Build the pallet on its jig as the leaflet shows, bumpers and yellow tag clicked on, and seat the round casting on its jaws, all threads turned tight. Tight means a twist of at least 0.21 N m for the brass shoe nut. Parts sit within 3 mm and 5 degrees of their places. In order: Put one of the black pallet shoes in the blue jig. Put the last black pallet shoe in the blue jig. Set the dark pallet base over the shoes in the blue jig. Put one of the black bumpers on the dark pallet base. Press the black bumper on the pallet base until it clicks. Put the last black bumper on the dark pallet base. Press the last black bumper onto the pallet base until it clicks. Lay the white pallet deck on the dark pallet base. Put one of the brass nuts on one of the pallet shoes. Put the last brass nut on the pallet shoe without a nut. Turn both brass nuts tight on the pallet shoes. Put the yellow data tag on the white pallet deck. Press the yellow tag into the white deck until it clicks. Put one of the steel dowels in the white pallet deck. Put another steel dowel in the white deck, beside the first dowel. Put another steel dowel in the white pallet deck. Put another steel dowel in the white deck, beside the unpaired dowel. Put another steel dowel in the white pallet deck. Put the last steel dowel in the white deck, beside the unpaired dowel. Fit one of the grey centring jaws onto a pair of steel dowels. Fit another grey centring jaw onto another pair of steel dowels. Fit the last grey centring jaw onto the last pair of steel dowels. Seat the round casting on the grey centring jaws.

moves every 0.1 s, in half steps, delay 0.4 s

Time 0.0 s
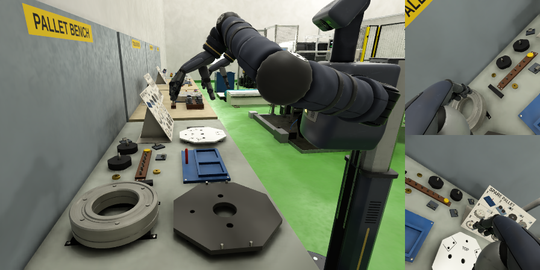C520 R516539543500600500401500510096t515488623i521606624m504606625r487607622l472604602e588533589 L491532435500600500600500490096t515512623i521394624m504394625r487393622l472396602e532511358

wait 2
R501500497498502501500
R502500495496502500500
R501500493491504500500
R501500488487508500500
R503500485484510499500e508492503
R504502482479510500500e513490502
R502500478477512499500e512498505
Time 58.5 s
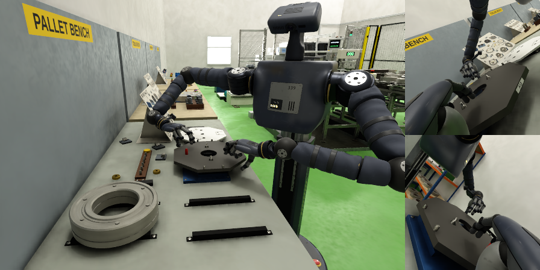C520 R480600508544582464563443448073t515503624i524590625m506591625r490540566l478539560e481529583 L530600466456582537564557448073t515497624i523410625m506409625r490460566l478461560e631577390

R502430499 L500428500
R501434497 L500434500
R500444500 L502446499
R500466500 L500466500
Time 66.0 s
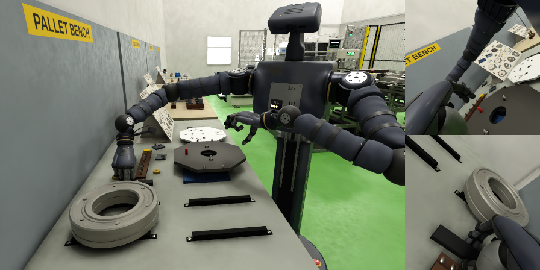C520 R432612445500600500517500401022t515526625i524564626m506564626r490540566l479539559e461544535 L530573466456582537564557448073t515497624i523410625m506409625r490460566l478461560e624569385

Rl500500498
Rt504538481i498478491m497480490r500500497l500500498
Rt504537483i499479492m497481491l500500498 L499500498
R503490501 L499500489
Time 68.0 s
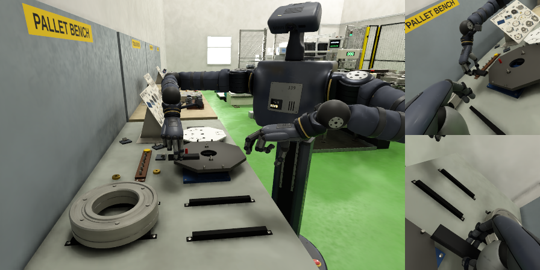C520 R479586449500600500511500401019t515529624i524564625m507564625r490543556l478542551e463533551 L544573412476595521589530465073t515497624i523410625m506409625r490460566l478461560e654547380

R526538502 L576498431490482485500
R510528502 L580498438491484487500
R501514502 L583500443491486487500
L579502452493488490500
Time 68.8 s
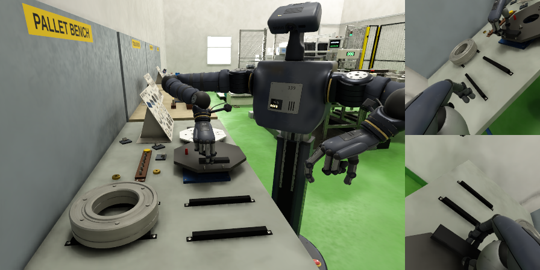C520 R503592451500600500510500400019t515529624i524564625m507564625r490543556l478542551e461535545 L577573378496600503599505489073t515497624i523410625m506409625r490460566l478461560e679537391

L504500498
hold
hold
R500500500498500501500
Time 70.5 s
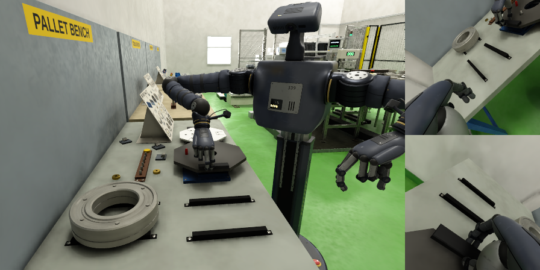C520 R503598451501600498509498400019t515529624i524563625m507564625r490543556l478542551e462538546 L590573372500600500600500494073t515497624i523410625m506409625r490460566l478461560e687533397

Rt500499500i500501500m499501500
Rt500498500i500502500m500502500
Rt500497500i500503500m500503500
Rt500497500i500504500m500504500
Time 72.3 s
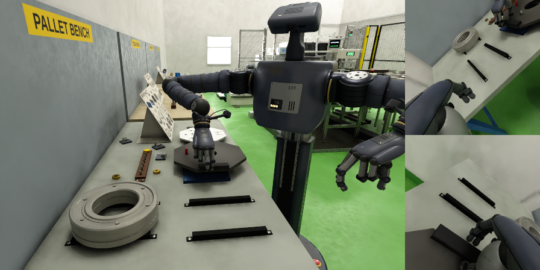C520 R503598451501600498509498400034t515522625i524571626m506571626r490541564l479540559e462538546 L590573372500600500600500494073t515497624i523410625m506409625r490460566l478461560e687533397

R522484502501484502500
R526494502502480504500t500505500i500495500m500495500
R518500504504486503500t500506500i500494500m500494500
Rt500506500i500494500m500494500
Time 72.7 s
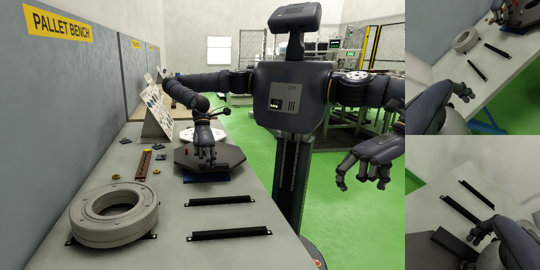C520 R504595451501600498512498401033t515522625i524571626m506571626r490540566l479539560e462537546 L590573372500600500600500494073t515497624i523410625m506409625r490460566l478461560e687533397

R503500501500498500500t500505500i500494500m500494500
Rt500505500i500494500m500494500
Rt500505500i500494500m500494500
Rt500505500i500494500m500494500
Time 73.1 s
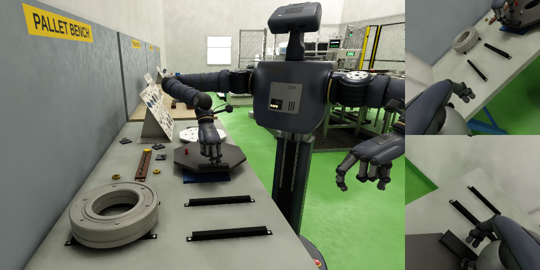C520 R508594452499600500522500402024t515527625i524566626m506566626r490540566l478539560e461536544 L590573372500600500600500494073t515497624i523410625m506409625r490460566l478461560e687533397

Rt500505500i500494500m500494500
Rt500505500i500494500m500494500
Rt500506500i500494500m500494500
Rt500506499m500496499
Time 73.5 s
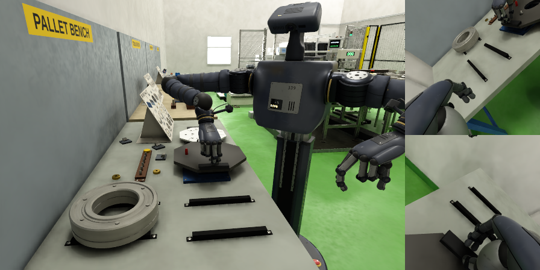C520 R508594452499600500523500403011t515533625i524559626m506559626r490540566l478539560e461536544 L590573372500600500600500494073t515497624i523410625m506409625r490460566l478461560e687533397

R500502500t500503499i499497499m500498499
R500506500t501512496i498493497m499494497r500500499l500501499
R500510500t503526488i496486494m498487493r500500497l501500497
R500514500t504531484i496484492m498485491l501501497
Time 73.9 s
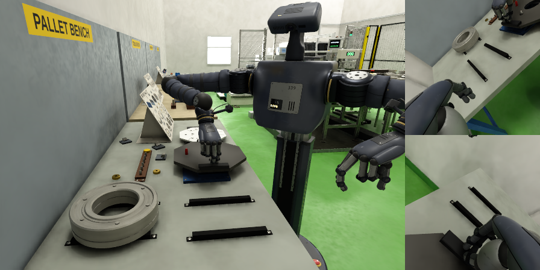C520 R508594452500600500523500403000t515539625i524553626m507552626r490540566l478539560e461536544 L590573372500600500600500494073t515497624i523410625m506409625r490460566l478461560e687533397

R500518500t502521490i497489495m498490494r500500497
R498524501t504533481i495483491m496485491r500500497l501501497
R496530500t507539475i495479489m498482488
R497536504t507538475i494481489r500500497l500500498
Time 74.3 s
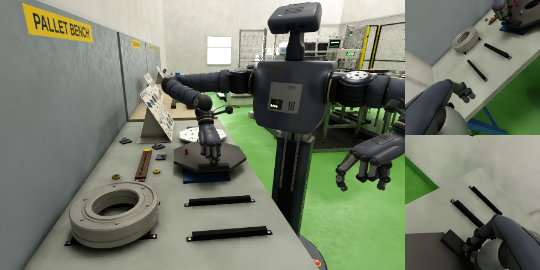C520 R508595451499600500523500403000t516543624i524549625m508549624r490540564l479539558e461537544 L590573372500600500600500494073t515497624i523410625m506409625r490460566l478461560e687533397

R498540505i494482490r500500497l500500498
R498542505l500500498
R497542506r500501498l500501498
Rr500501498l500501498
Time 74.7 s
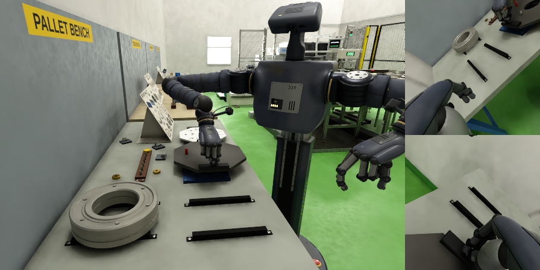C520 R508595451499600498523498403000t515545623i523547624m506547623r490540561l479540555e461537544 L590573372500600500600500494073t515497624i523410625m506409625r490460566l478461560e687533397

hold
Rr500501499l500501499
Rt506531482i496487493m499486491r499502499
hold
R495540507t506529484i496488494m499487492
R495532507t505525487i497490495m499489493
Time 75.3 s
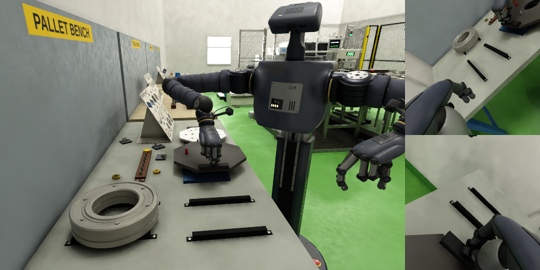C520 R508596451499600497523497403000t514546622i523546624m505547623r490541557l478541551e461538543 L590573372500600500600500494073t515497624i523410625m506409625r490460566l478461560e687533397

R495520507t504523489i497491496m499490494
R497506508t503512494i498498498m500498497r500499502l500500501
R499494507t501491500i501512501m501513501r500499504l501498505e500490500
R498492501t500477502i501518501m500523502r500498508e499488498
R499494498t499475503i501519501m500518502r500499505l500499503
Ri500515500m499514501l500500502
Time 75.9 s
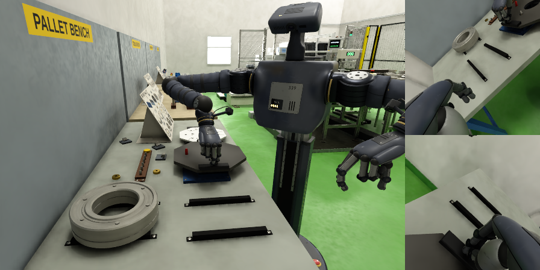C520 R508595451499600498523499403000t515546622i523546624m506547624r490542556l478542551e461538544 L590573372500600500600500494073t515497624i523410625m506409625r490460566l478461560e687533397

Rr500500502l500500502
Rt500498500m500504500
Rr500500502l500500502
Rr500500502
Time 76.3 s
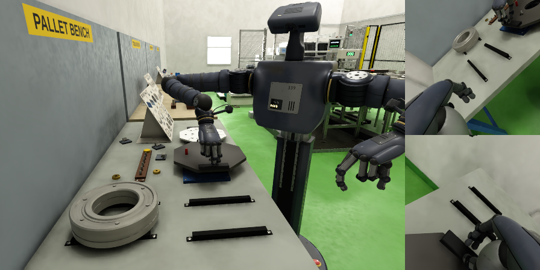C520 R508594452500600500523500403021t515529624i524565626m507566625r490540563l479540556e461536544 L590573372500600500600500494073t515497624i523410625m506409625r490460566l478461560e687533397

hold
Rl501499501
hold
R500502500
R500506500
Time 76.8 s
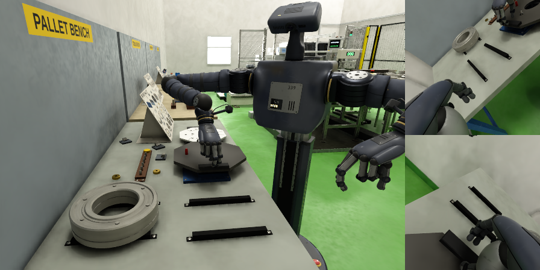C520 R508594452500600500523500403035t515521625i524572625m506572625r490540566l478540559e461536544 L590573372500600500600500494073t515497624i523410625m506409625r490460566l478461560e687533397

R501516502
R501522502
R500518500
R500510500
R500504500
R500502500
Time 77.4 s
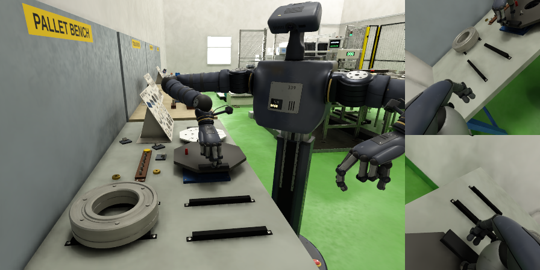C520 R508596452499600500523500403035t515521625i524572625m506572625r490540566l479539560e461537544 L590573372500600500600500494073t515497624i523410625m506409625r490460566l478461560e687533397

Rt500505500i500497500m500496500
Rt500512500i500489500m500488500
Ri500489500
Rt501505499i499499500m500498499r500500499
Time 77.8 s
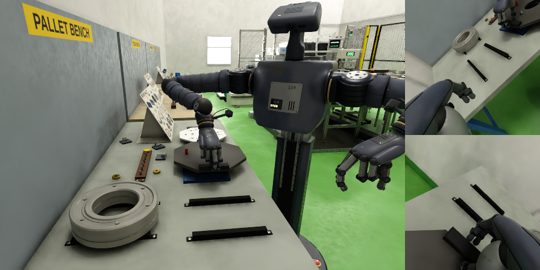C520 R508598452499600500523500403035t515521625i524572625m506572625r490540566l479539560e461538543 L590573372500600500600500494073t515497624i523410625m506409625r490460566l478461560e687533397

Rt501512496i499496498m500498497r500500497l500500498
Rt502521492i498492497m499494496
Ri499490497r500500497l501500497
Rt502521493i498487497m499490497r500500497
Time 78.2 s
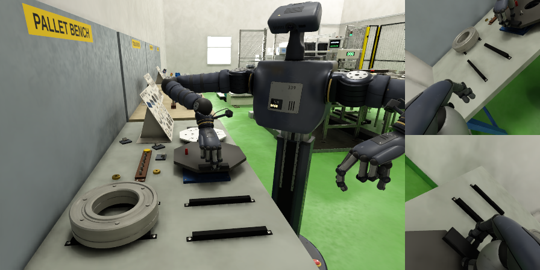C520 R508598451499600500523500403023t515528625i524567626m506565626r490540566l479539560e461538543 L590573372500600500600500494073t515497624i523410625m506409625r490460566l478461560e687533397

Rr500500497l501501497
Rr500500497
Rr500500497l500500498
Rm500491496r500501497l500500498
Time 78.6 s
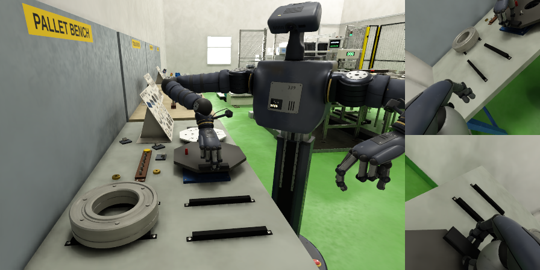C520 R508599452500600500523500403021t515531624i524568625m506566625r490540563l479539557e461538543 L590573372500600500600500494073t515497624i523410625m506409625r490460566l478461560e687533397

R500498500
R500496500
Rt501521493r500501498l500501498
hold
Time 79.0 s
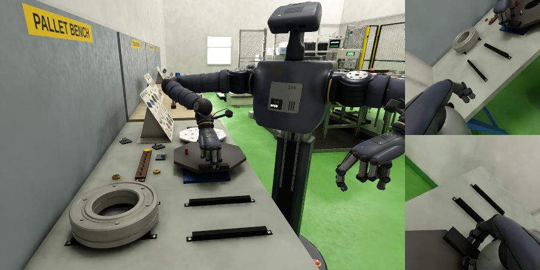C520 R508598452500600500523500403021t515530624i523567626m506565625r490540560l479540554e461538543 L590573372500600500600500494073t515497624i523410625m506409625r490460566l478461560e687533397

hold
Rt501511497i500494498m500495498
R500498500t501500500i500499500m500499500r500500501l500499501
Rt500499500i500502500m500502500
Rt500498500i499503500m500503500
Rt500497500i500504500m500504500
Rt500497500
Rt500496500i500501500m500502500r500499501l501500501
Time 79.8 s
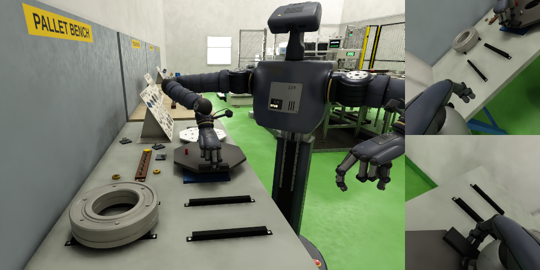C520 R508598452500600500523500403023t515528624i524568626m506565625r490541557l478540552e461538543 L590573372500600500600500494073t515497624i523410625m506409625r490460566l478461560e687533397

Rm500501500r500500503l501500503
Ri500499500m500501500r500499504
hold
Rl500500503
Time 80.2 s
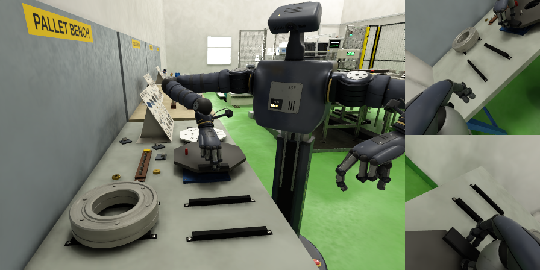C520 R508598452499600500523500403030t515525624i523572626m506569625r490541558l478540552e461538543 L590573372500600500600500494073t515497624i523410625m506409625r490460566l478461560e687533397

Rr500500502l500500503
hold
Rr500500502l500500502
Rr500500502
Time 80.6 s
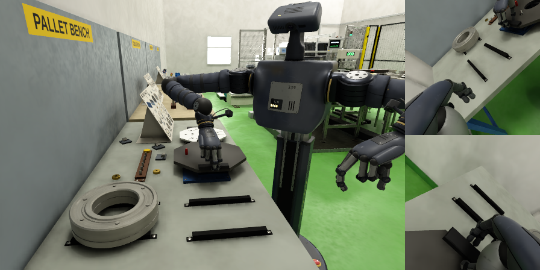C520 R508598452499600500523500403032t515523624i523571626m506570625r490540561l479540555e461538543 L590573372500600500600500494073t515497624i523410625m506409625r490460566l478461560e687533397

R500496500
R500486500r500500502l500500501
R495470503
R486450507
R465440516500498500500
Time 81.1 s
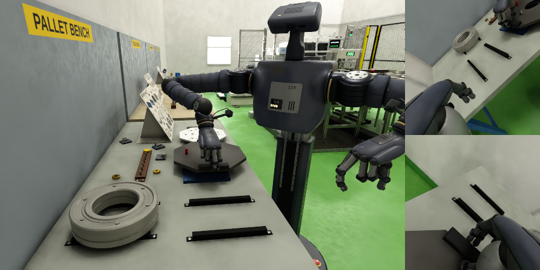C520 R508598452500600500523500403032t515523624i523571626m506571625r490540564l478540559e461538543 L590573372500600500600500494073t515497624i523410625m506409625r490460566l478461560e687533397

R439442525500496500500
R420448533500496500500
R411456538500496500500
R407462538502494499500
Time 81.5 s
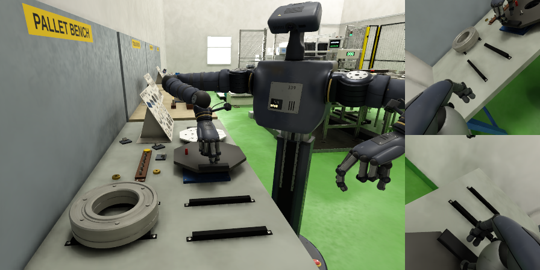C520 R506590453499600500523500403032t515523624i523571626m506571625r490540566l478540559e462535546 L590573372500600500600500494073t515497624i523410625m506409625r490460566l478461560e687533397

R409468537502494499500
R418474534500496500500
R431480527
R451488519500498500500
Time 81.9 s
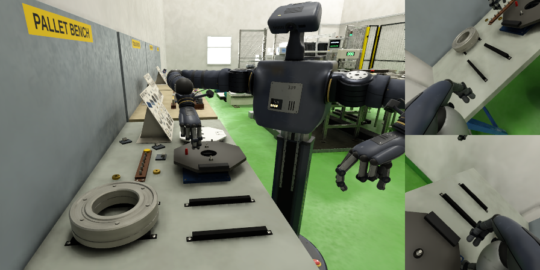C520 R488579460499600500526500403032t515523624i523571626m506571625r490540566l478540560e466531560 L590573372500600500600500494073t515497624i523410625m506409625r490460566l478461560e687533397

R473494512
R488498507
hold
hold
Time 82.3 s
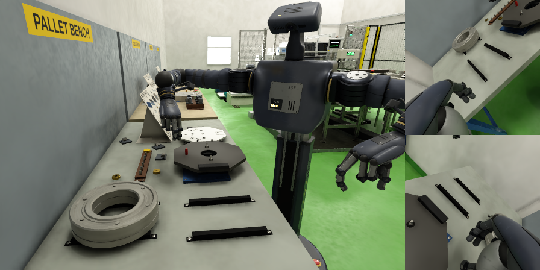C520 R471574467500600499528499404032t515523624i523571626m506571625r490540566l478540560e470530567 L590573372500600500600500494073t515497624i523410625m506409625r490460566l478461560e687533397

hold
B498500495
B491500481
B482501463
R500496509 L499496507 B476501450
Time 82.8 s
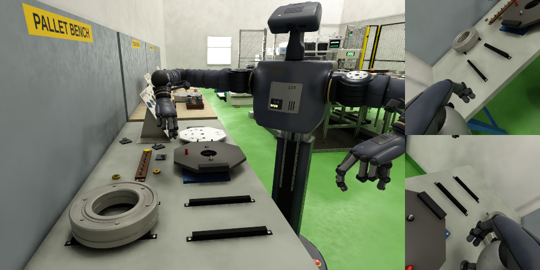C520 R468573468500600500529500404032t515523624i523571626m506571625r490540566l478540560e470530568 L590573372500600500600500494073t515497624i523410625m506409625r490460566l478461560e687533397

R501496511 B473501447
B474501451
B480501460
B488500476
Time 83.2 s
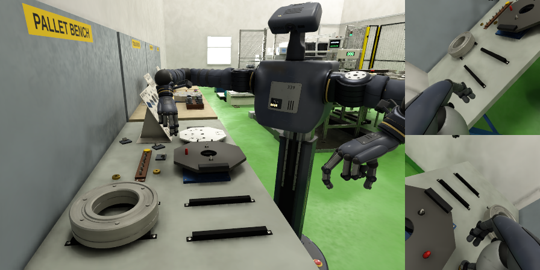C520 R469573482500600500521500402032t515523624i523571626m506571625r490540566l478540560e477530579 L581574376500600500599500486073t515497624i523410625m506409625r490460566l478461560e682533395

R498502492 B496500490
L500502496 B501500491
B503500482
L498500501 B502500471
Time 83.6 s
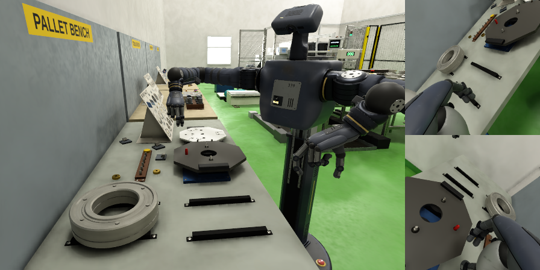C520 R474573509500600499507499400032t515523624i523571626m506571625r490540566l478540560e497530605 L571573388500600500596500472073t515497624i523410625m506409625r490460566l478461560e671533391

B502500463
R500500504 B503500455
R499500503 B504500448
B505500442
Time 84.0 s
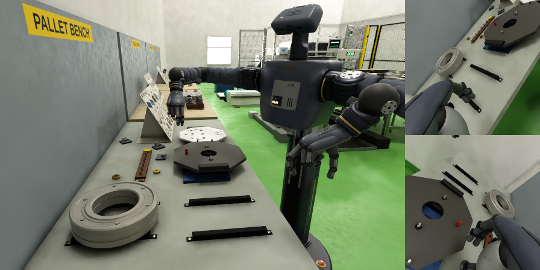C520 R473573513500600500503500400032t515523624i523571626m506571625r490540566l478540560e500530609 L566574389500600500595500469073t515497624i523410625m506409625r490460566l478461560e668533389

L498500501 B505500436
B505500430
R502500504 L499498503 B506500426
B506500423
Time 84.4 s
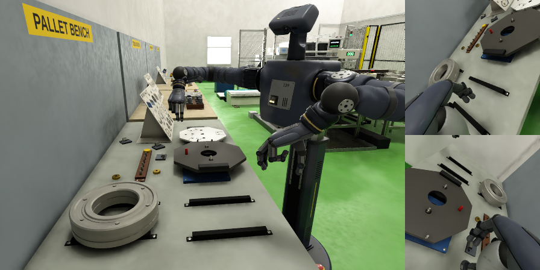C520 R473573532500600500489500401032t515523624i523571626m506571625r490540566l478540560e512530621 L547573396500600500589500455073t515497624i523410625m506409625r490460566l478461560e649533382

B506500420
B506500419
B506500419
B506500420
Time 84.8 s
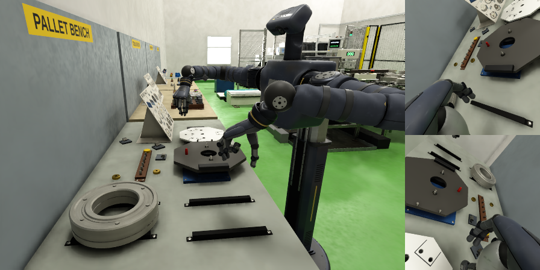C520 R477573560500600500468500405032t515523624i523571626m506571625r490540566l478540560e534530638 L520573411500600500578500437073t515497624i523410625m506409625r490460566l478461560e618533375

B506500422
B506500425
B506500430
B505500435
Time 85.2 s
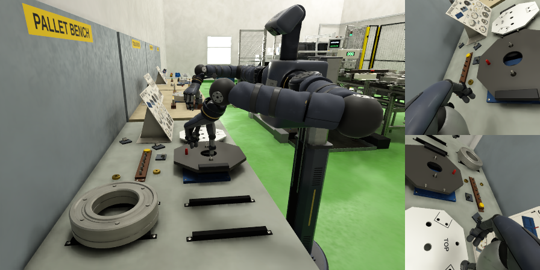C520 R489573589500600500446500416032t515523624i523571626m506571625r490540566l478540560e564530651 L495573434500600500560500420073t515497624i523410625m506409625r490460566l478461560e581533376

B505500441
L502500499 B504500448
B504500456
R499498498 B503500465
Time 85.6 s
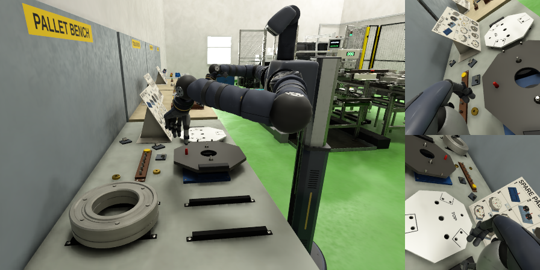C520 R506573612500600500429500430032t515523624i523571626m506571625r490540566l478540560e593530656 L477573460500600500541500409073t515497624i523410625m506409625r490460566l478461560e548533384

L501500497 B502500473
R499500498 B502500482
R499500498 L500500496 B501500492
hold
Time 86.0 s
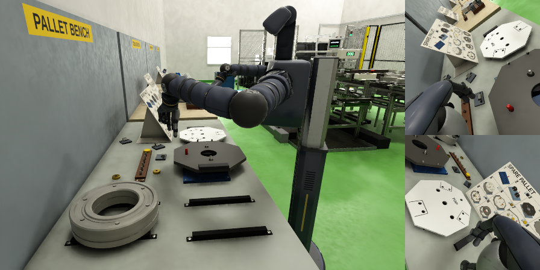C520 R520573625499600500419499442032t515523624i523571626m506571625r490540566l478540560e614530656 L468573480500600500527500404073t515497624i523410625m506409625r490460566l478461560e525533395

hold
hold
hold
L501500502
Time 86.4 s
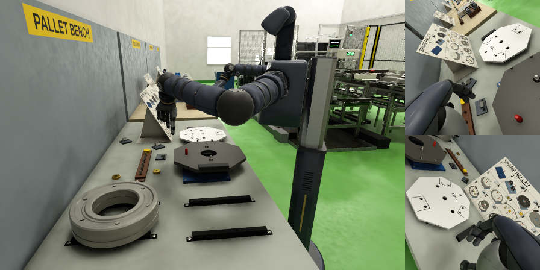C520 R524573629499600500416500445032t515523624i523571626m506571625r490540566l478540560e622530655 L466573485500600500522500403073t515497624i523410625m506409625r490460566l478461560e518533400

hold
hold
L501502511t500497500i500502500m500502500
L504504525t500489500i500510500m500510500
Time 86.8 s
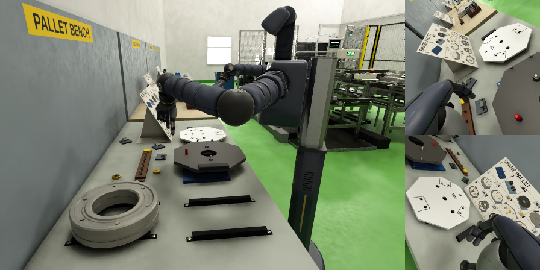C520 R524573629500600500416500445032t515523624i523571626m506571625r490540566l478540560e621530655 L466573485500600500523500403073t515497624i523410625m506409625r490460566l478461560e518533399

L507510548t500487500i500512500m500512500
L510514571500502500500t500489500i500511500m500511500
L512516588t501489500i500504500m500504500r500500499l501500499
L515518598500502500500t500499500i500502500m500502500r500500501l501500500
L516518604t500493499i500505499m500505499r500499500l501500499
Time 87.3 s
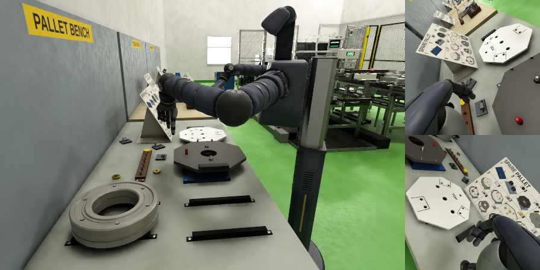C520 R524573629500600500416500445032t515523624i523571626m506571625r490540566l478540560e621530655 L467574487500600500523500403067t515494624i523413625m506412625r490460566l478461560e516534400

L516518604500504500500t501480495i499513498m500513497r500499498l500499498
L516520604t500495500i500503500m500503500r500500499l500499500e441520581
L516520604501502502500t500507501i501496501m500496501r500500501l500500501
L516518604501504502500
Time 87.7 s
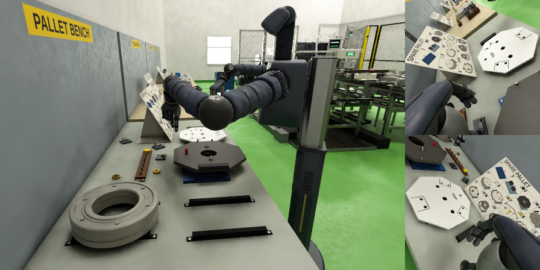C520 R524573629500600500416500445032t515523624i523571626m506571625r490540566l478540560e621530655 L469578506500600500521500402044t515481624i523422625m506422625r490460566l479461559e504540410

L516520604r500500501
L516520604503504501500i500499500
L516520604
L516520604500504500500
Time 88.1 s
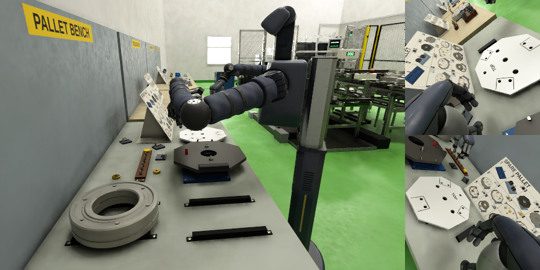C520 R524573629500600500416500445032t515523624i523571626m506571625r490540566l478540560e621530655 L473582529500600500519499402032t515474623i523428625m506428625r490460565l479460559e491545428

L516520604e485508600
L516518604501504502500
L516518604
L515520605501502502500
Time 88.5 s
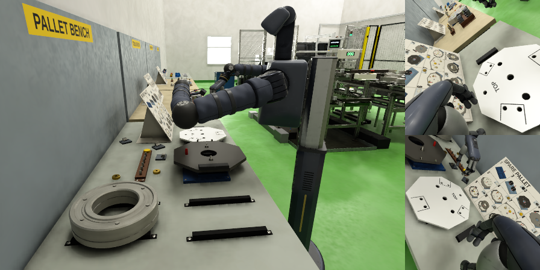C520 R524573629500600500416500445032t515523624i523571626m506571625r490540566l478540560e621530655 L476586552500600500516500401044t515482624i524424625m506424625r490460566l479461560e483550450

L515520605500504500500
L516520604
L515520603503502501500
L514518599e532496592
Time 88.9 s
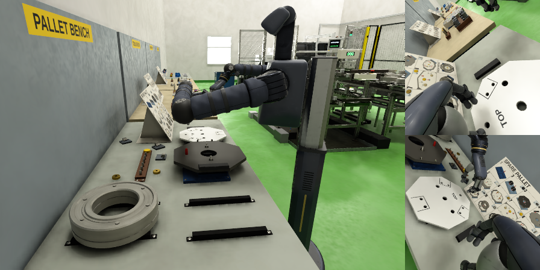C520 R524573629500600500416500445032t515523624i523571626m506571625r490540566l478540560e621530655 L479591576500600499514499401044t515482624i524424625m506424625r490460566l479461560e481552473

L513518590503502501500e532482587
L511514573e528474571
L506510554e523476553
L501504531e514482531
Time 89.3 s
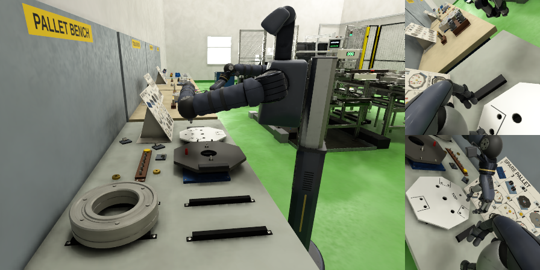C520 R524573629500600500416500445032t515523624i523571626m506571625r490540566l478540560e621530655 L483595599501600499511499401044t515482624i524424625m506424625r490460566l479461560e486554496

L499502512e504488512
hold
hold
L500500500
